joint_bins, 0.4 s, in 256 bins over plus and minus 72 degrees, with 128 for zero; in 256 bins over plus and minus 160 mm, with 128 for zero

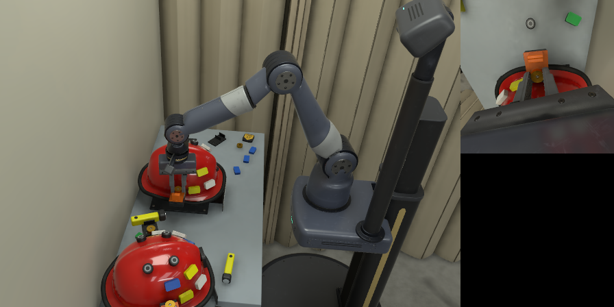R joints -11 40 76 2 63 89, 552 101 150, 0 3 -100, 98 19 1, 23. Torso joints 495. Base. Camera 362 1166 1125, 2 -79 -61, -100 -7 5

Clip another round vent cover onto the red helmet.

128 128 127 128 129 127 88 128 128 128 128
